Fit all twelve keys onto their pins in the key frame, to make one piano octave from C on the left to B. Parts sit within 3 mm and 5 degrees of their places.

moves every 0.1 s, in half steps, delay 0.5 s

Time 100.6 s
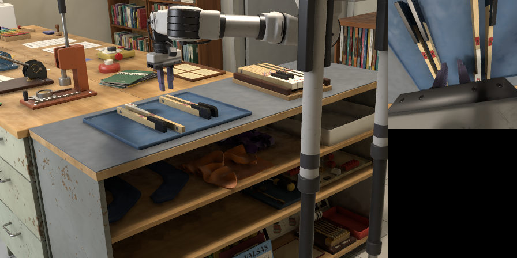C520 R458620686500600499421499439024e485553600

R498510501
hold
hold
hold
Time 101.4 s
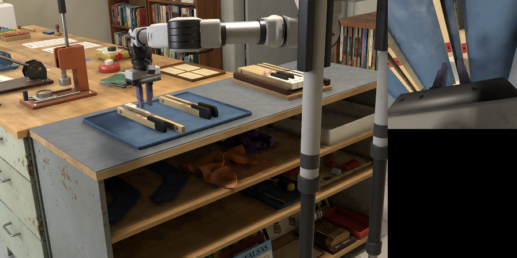C520 R446631679499600499421499439024e485558599

R498528501
R498516501
R500508500
R499506498500500500476
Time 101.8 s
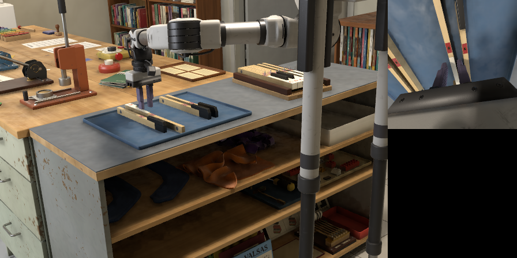C520 R446633679499600499421499439024e485560599

hold
R500502500
hold
hold
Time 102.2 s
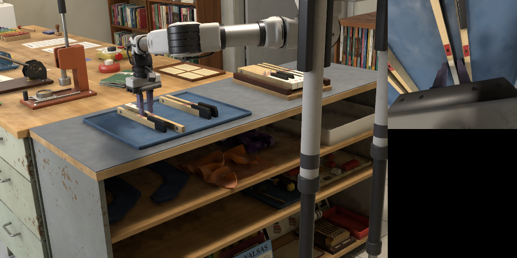C520 R446637679499600499421499439024e484562600

hold
R500498500
R500490500
R500474500
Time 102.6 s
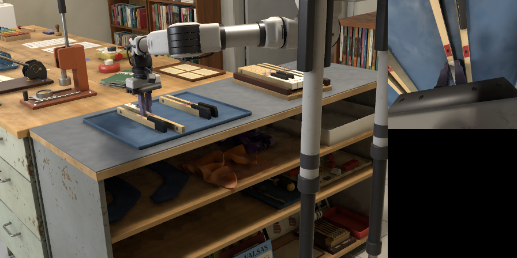C520 R446638679499600499421499439012e484562600

R500448500
R507426505
R533416519500508500500
R566422535500516500500
R594448553500530500500
R609474564499544498500
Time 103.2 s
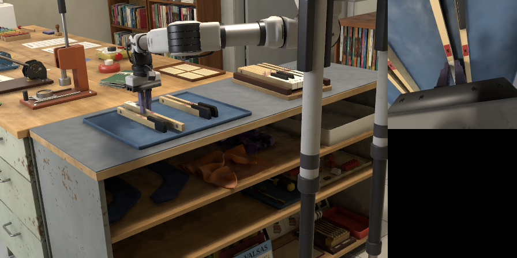C520 R446633679499600500421499439012e485559599

R618492567499562498500
R618496567499576498500
R618500567502586499500
R618500567502594499500
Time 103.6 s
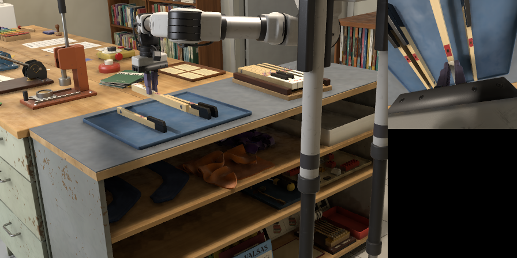C520 R457618685499600500415499448012e485551600

R618500567500598500500
R619500566500598500500
R619500566499598498500e504516587
R618500567499598498500
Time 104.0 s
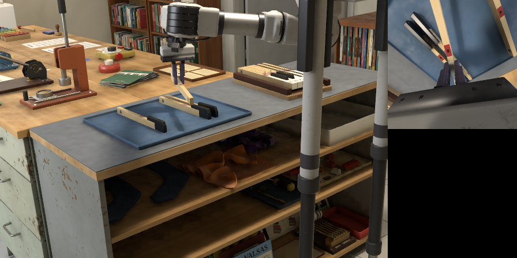C520 R481617699499600500400499495012e484550610

R618500567500598500500
R618500567500598500500
R616498566500598500500
R616498566502598499500
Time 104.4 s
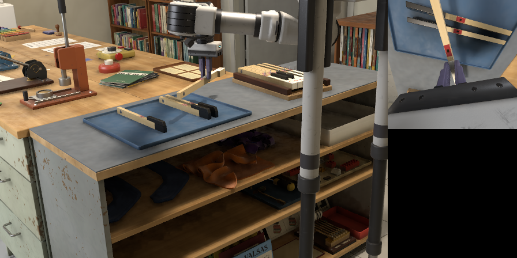C520 R505617713499600500420499560012e484552625

R618500567502598499500
R618500567500598500500
R618500567501596502500
R618500567503590500500
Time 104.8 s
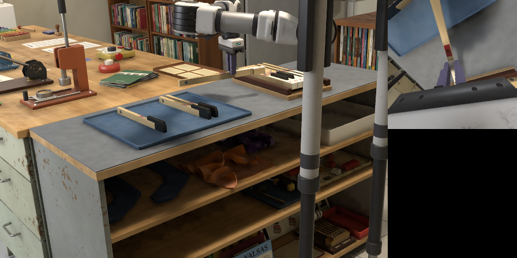C520 R528617726500600500477500597012e489553646

R618498567502578499500
R618498567500566500500
R616500566501550502500
R612502564503536500500
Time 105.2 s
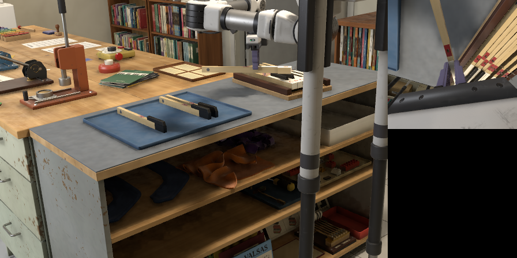C520 R552617740500600500544500590012e500555667

R597504556503520500500
R579508545
R549512529500502500500
R527512516
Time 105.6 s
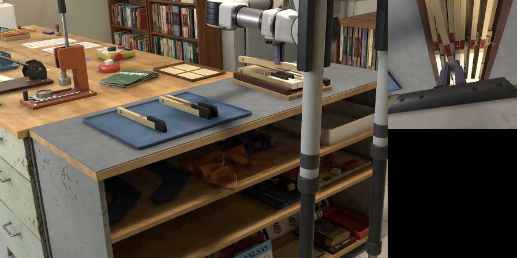C520 R576617753500600499581500559012e517556685

R508510506
R504506502
hold
hold
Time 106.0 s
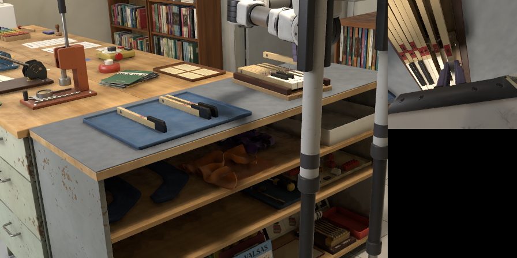C520 R592619763500600500586500551012e533557695

R498500501
hold
hold
R500500500
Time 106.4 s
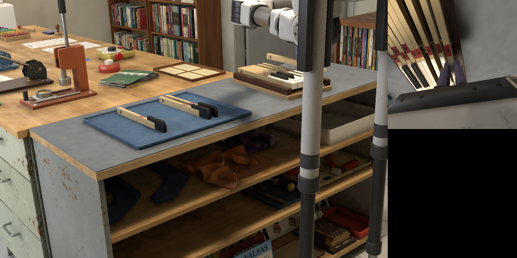C520 R594620763500600500586500551012e534558696

hold
R500502500
R500506500
R500510500
R500510500
R500506500
hold
R500500500
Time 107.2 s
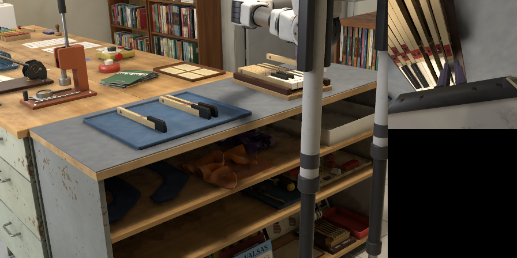C520 R594621763500600500586500551012e534559696

hold
hold
R500508500
R500514500
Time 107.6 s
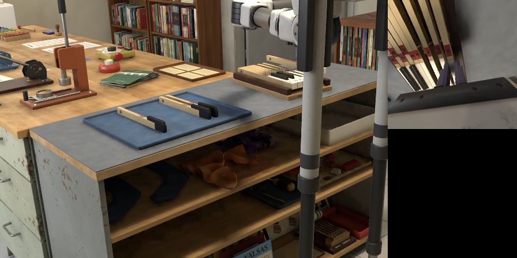C520 R594622763500600500586500551012e534559696

R500522500
R500522500
R499522498
R500518500
R500514500
R500510500500500500510
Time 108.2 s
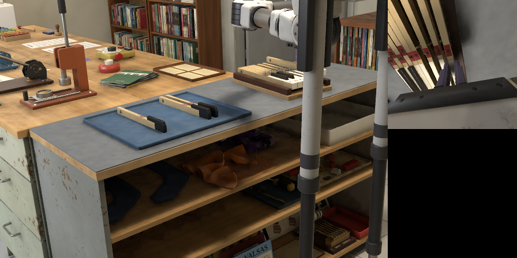C520 R594625764500600500586500551012e534561696

R500504500500500500504
hold
hold
hold
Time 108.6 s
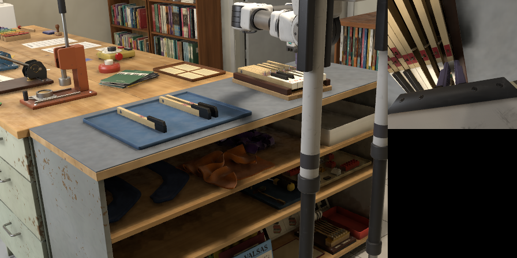C520 R594629763500600500586500551012e534563696

hold
R500488500
R497474497500500500506
R485456489
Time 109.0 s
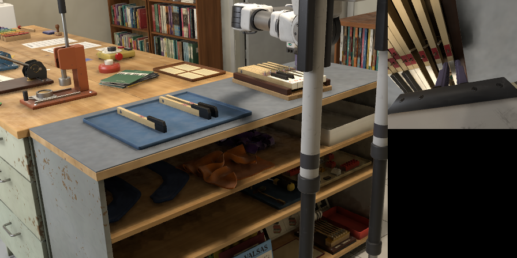C520 R594629763500600500586500551016e534563696

R465450475
R434462452
R407480430500498500500
R392494419500496500500e395496420
R388498418500496500500e397504410
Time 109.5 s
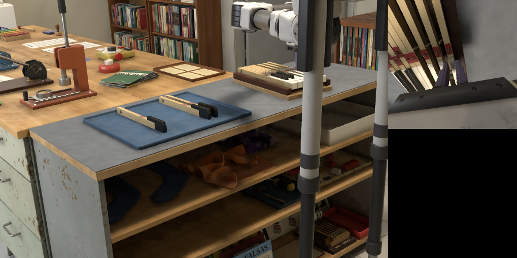C520 R593625763500600500586500551022e533560696

R386500416497496500500e406502402
R386500416497494500500e413494395
R388504415498494501500e422498390
R388498418500494500500
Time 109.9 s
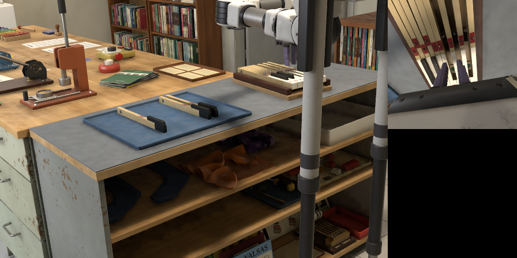C520 R576619750500600501585500552022e515557684

R388502415498494501500
R386502416
R388500418498496501500
R388500418500494500500
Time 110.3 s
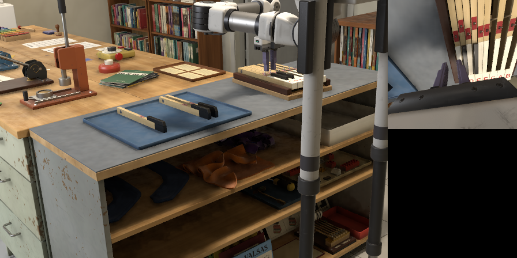C520 R553619734500600500583500555022e498557663

R388500418500494500500
R388502418498494501500
R390506418
R393514421e502510397
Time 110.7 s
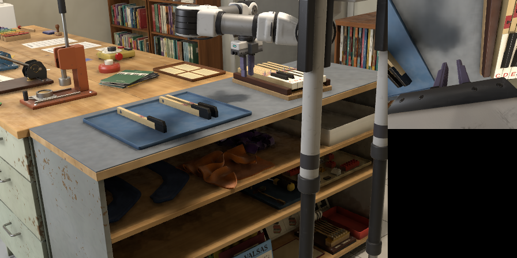C520 R531620717500600500582500558022e487556639

R409530433e505522418
R431540449
R461538471500498500500
R484528488
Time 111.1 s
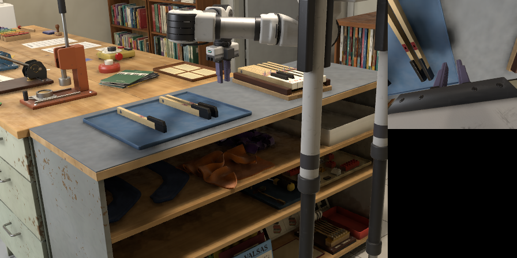C520 R508620700499600500579500561022e483556614

R495518497
hold
R500504500
hold
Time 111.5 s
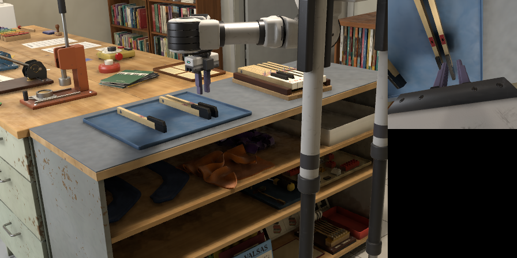C520 R494627689500600500579500561022e484560600

hold
hold
R500510500
R500520500
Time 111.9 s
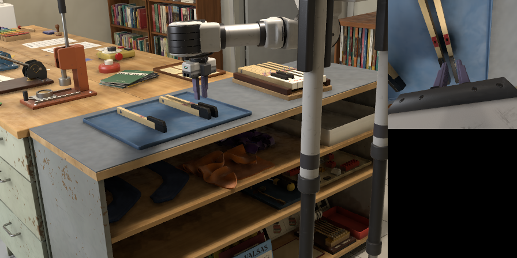C520 R493629689500600500579500562022e485561600

R501526502
R501522502
R500514500
R500508497500500500478
hold
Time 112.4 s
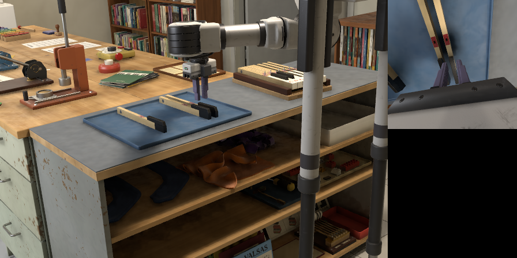C520 R493631689500600500579500562022e484562600

R500502500
hold
hold
hold
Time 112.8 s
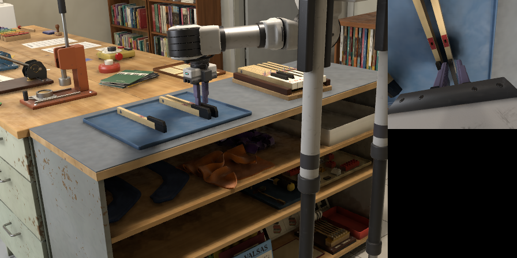C520 R493634689500600500579500561022e484563600

R500498500
R500488500
R500472500
R501444502
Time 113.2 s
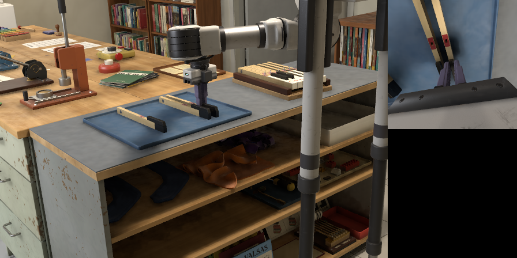C520 R493635689500600500579500561010e484564600

R508422506
R535414528
R569426551500502500500
R596452573500504500500
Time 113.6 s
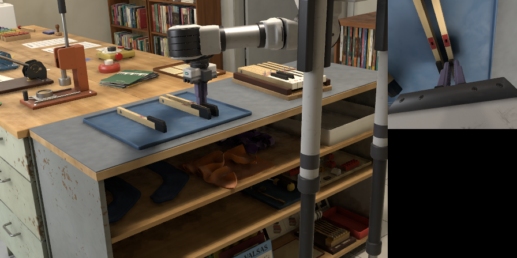C520 R493632689500600500579500561010e484562600

R608478583500506500500
R611494586500506500500
R611498586502506499500e512504623
R612500588502506499500e520506623
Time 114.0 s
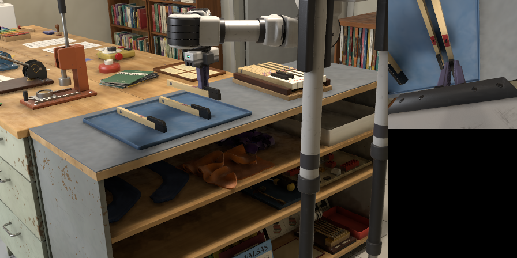C520 R500617694500600500579500561010e484554605

R613500587502506499500e532506627
R612500585500506500500
R611500586502506499500
R611500586503506500500
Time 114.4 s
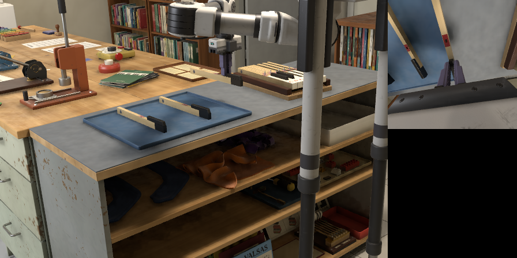C520 R522614711499600499581501558010e485552629

R611500586503506500500
R611498586501506502500
R608500583502504499500
R596504573
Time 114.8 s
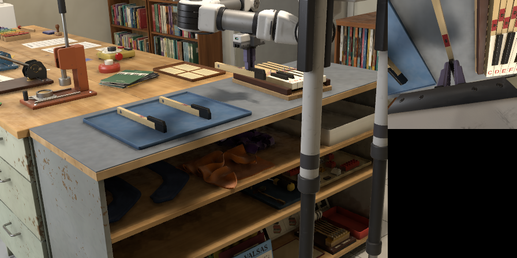C520 R545614728500600499584500555010e493553655

R577510560
R550512541
R527512524
R508510509
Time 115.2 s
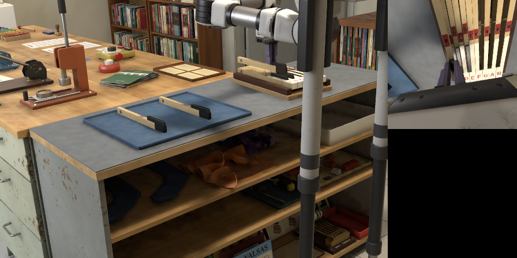C520 R567614746500600499586500552010e509553677

R503508503
hold
hold
hold
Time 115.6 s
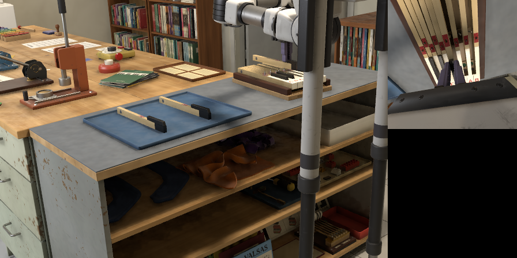C520 R579616755500600500586500551010e520554687

hold
R500500500
R500504500
R500506500
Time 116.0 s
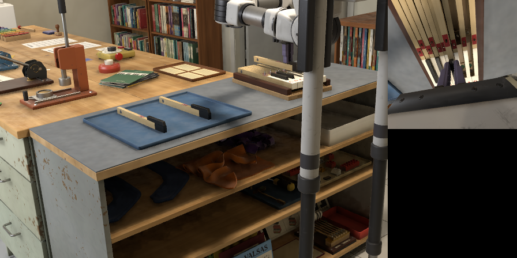C520 R579617755501600500586499551010e520555687

R500508500
R500510500
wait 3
R500506500
R500514500
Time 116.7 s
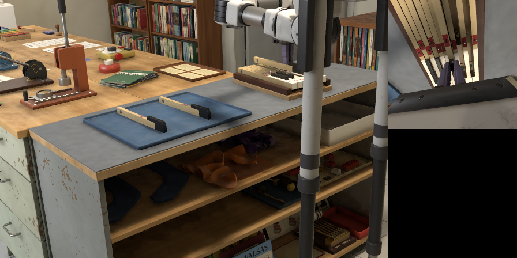C520 R579619755501600500586499551010e520556687

R500522500
R500524500
R500522500
R500520500
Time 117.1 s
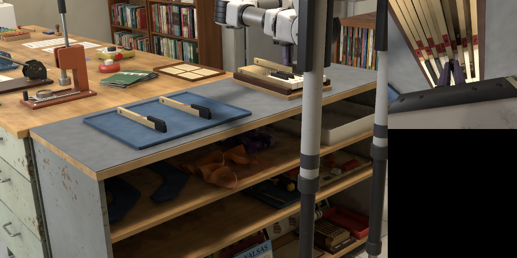C520 R579620755501600500586499551010e520556687

R500514500
R500510500500500500510
R500504500500500500505
hold
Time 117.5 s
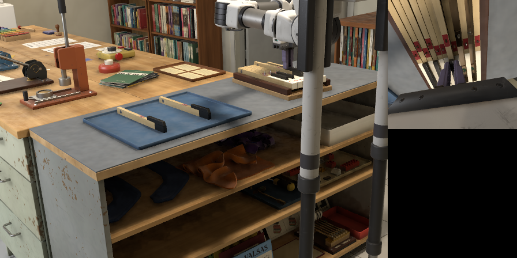C520 R579625755501600500586499551010e520559687

R500500500
hold
hold
hold
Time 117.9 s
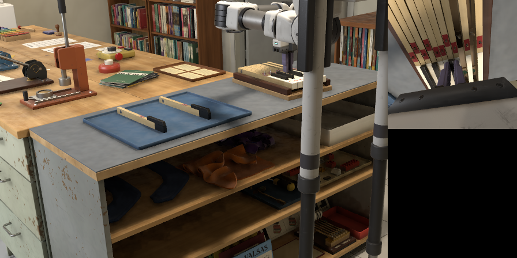C520 R579626755500600500586500551010e520560688

hold
R500488500500500500509
R495476497
R474466480
R447468458
R419480438500498500500
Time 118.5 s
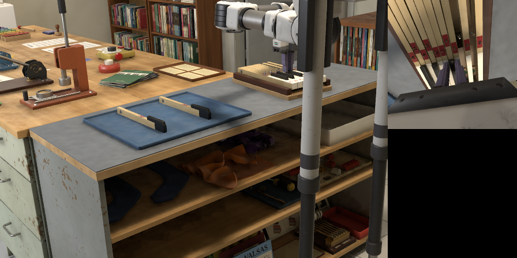C520 R579626755500600500586500551015e520560688

R399490424
R389498416500496500500
R389500414e419504390
R389500414497496500500e429502386
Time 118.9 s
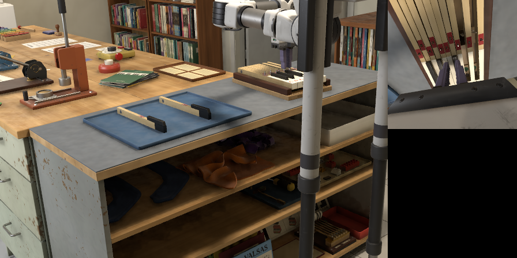C520 R574621751500600500586500551024e515556683

R388500412497494500500e439500383
R387502413498494501500
R388502415498494501500
R388502415498494501500
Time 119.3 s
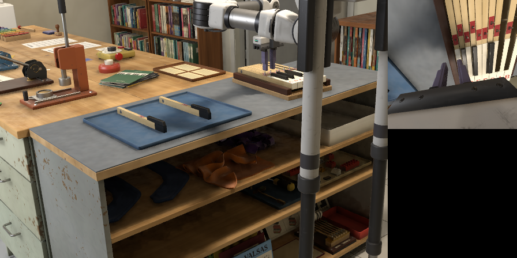C520 R553619735500600501585499553024e498555664

R388500415498494501500
R387500413
R388500415498496501500
R391506415500494500500
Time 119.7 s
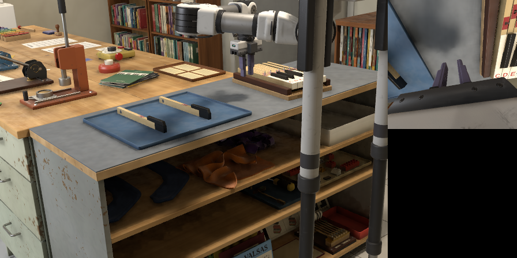C520 R531620718500600500583500556024e487555639

R393514418
R410530430
R430540447
R459538469498500501500
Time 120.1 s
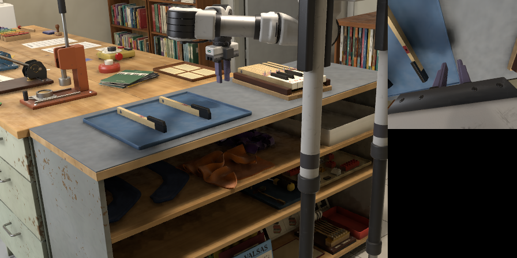C520 R508620700500600500581500559024e484554614

R480528486
R497516497
R500510500
hold
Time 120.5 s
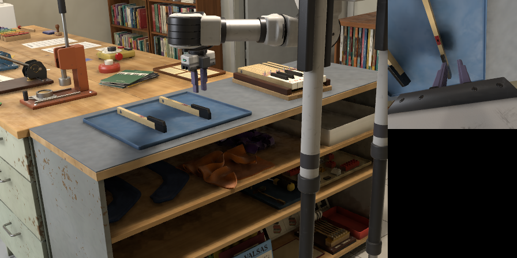C520 R490625686500600500580500561024e485557597

hold
hold
R500510500
R500520500
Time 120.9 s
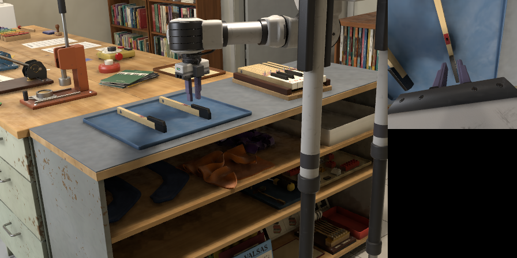C520 R487629684500600500580500561024e485558595

R500526500e496520501
R500522500
R500516500
R499508498500500500476
hold
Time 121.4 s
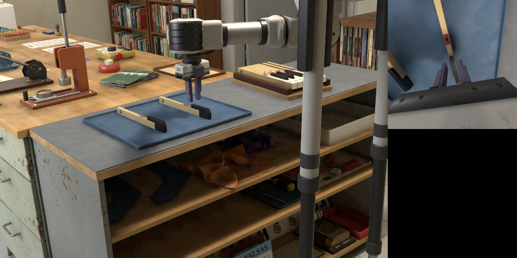C520 R487630684499600500580501561024e485559595

R500502500
hold
hold
hold
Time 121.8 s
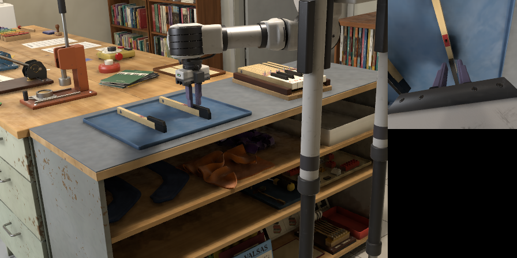C520 R487634684500600500580501561024e485562595

R500498500
R500488500
R500472500
R501444502
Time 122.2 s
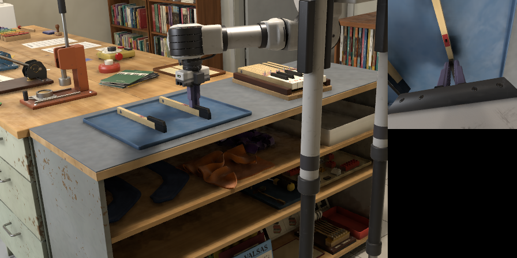C520 R487635684500600500580501561010e485562595

R508422506
R535414528
R567424553
R596452573500502500500
R607478582500504500500
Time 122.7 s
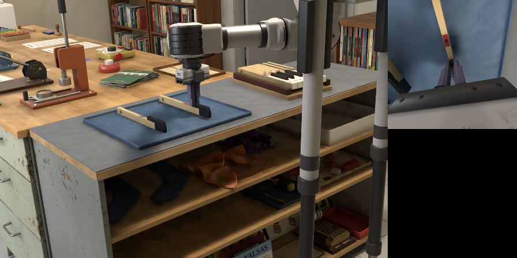C520 R487631684500600500580500561010e485559595

R612496585500506500500
R612498585502506499500
R615500585502506499500
R613500587e519506625
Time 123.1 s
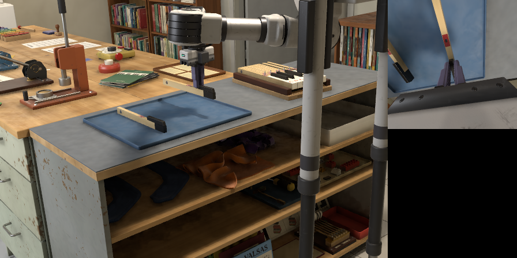C520 R496615691499600500580501561010e485551605

R612500585502504499500
R612500585502506499500
R612500585
R613500587503506500500
